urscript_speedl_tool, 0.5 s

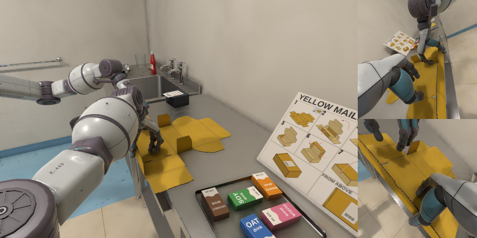R -153 488 662, -20 96 -19, 68 28 67, 73, tips 21 10 154, 30 102 155, 6 105 154. L -209 416 853, 16 99 -7, -80 17 57, 43, tips 21 -27 153, 30 -91 155, 5 -90 155. Base. Camera 523, -1 46 89, 100 2 0

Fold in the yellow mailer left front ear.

speedl(in_tool([0.000, 0.000, 0.000, 0.00, 0.00, 0.00]), a=5) # right
rq_move(82) # right
set_thumb([0.002, 0.001, 0.000]) # right
set_index([-0.001, 0.009, -0.002]) # right
set_middle([-0.002, 0.000, 0.002]) # right
speedl(in_tool([0.056, 0.138, 0.042, 0.13, -0.18, -0.91]), a=5) # left
rq_move(162) # left
set_thumb([0.000, 0.000, 0.000]) # left
set_index([0.000, 0.000, 0.000]) # left
set_middle([0.000, 0.000, 0.000]) # left
set_base([0.000, 0.000, 0.000])
